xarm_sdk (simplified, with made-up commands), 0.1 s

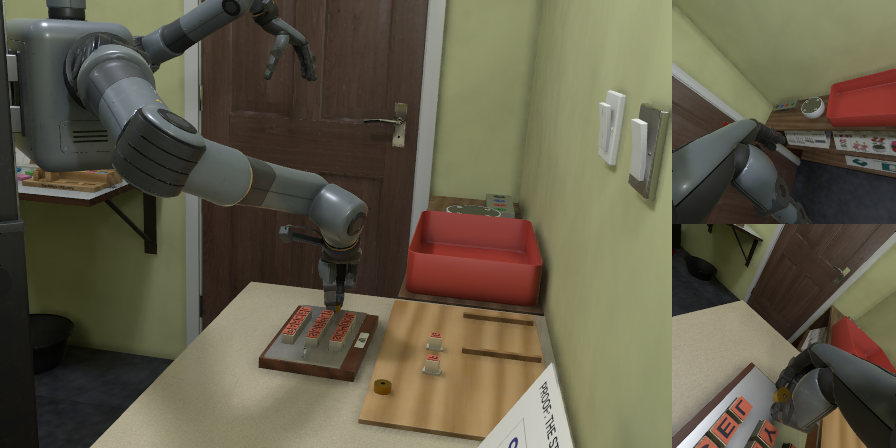R 410 -341 38, 0 -1 -100, 63 77 -1, 18, tips 17 30 123, 25 63 124, 6 65 125, -13 40 62. L 588 148 413, 0 0 -100, -100 0 0, 96, tips 17 13 122, 29 -106 123, 6 -107 125, -18 -107 121. Camera -250 -1318 506, 54 80 -26, 83 -55 5
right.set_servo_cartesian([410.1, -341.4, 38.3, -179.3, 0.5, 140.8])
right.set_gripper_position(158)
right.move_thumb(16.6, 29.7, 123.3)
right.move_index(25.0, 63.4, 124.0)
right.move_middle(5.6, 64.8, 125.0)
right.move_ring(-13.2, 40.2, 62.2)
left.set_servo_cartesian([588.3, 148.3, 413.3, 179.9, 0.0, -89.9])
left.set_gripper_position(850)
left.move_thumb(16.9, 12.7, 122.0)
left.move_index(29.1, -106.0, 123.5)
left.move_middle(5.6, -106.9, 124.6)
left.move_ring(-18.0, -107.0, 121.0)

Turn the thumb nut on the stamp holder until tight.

right.set_servo_cartesian([410.1, -341.4, 38.1, -179.3, 0.4, 126.3])
right.set_gripper_position(26)
right.move_thumb(17.9, 40.4, 120.6)
right.move_index(25.0, 57.9, 122.4)
right.move_middle(5.6, 56.2, 122.0)
right.move_ring(-13.2, 40.2, 59.2)
left.set_servo_cartesian([588.0, 147.7, 413.6, 179.9, 0.0, -89.9])
